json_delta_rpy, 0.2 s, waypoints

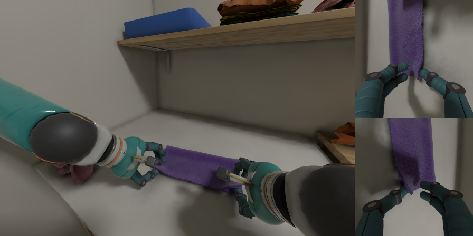R 445 -13 801, 65 21 -73, 75 3 67, 23, tips 0 -21 145, 12 19 146, -12 19 147. L 405 211 800, 64 -18 -75, -76 -4 -64, 23, tips 0 21 145, 12 -19 146, -12 -19 146. Base. Head 26 24. Camera 191 40 1073, 82 40 -41, 43 -90 0

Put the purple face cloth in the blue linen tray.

{"right": {"position": {"x": -12.3, "y": -3.1, "z": 3.3}, "rotation": {"roll": 0.0, "pitch": 0.0, "yaw": 0.3}, "thumb": {"thumb_x": 0.0, "thumb_y": 0.2, "thumb_z": -0.1}, "index": {"index_x": 0.0, "index_y": 0.1, "index_z": -0.1}, "middle": {"middle_x": 0.0, "middle_y": 0.2, "middle_z": -0.2}}, "left": {"position": {"x": -9.2, "y": 5.3, "z": 3.3}, "index": {"index_x": 0.0, "index_y": -0.1, "index_z": -0.1}, "middle": {"middle_x": 0.0, "middle_y": -0.7, "middle_z": -0.2}}}
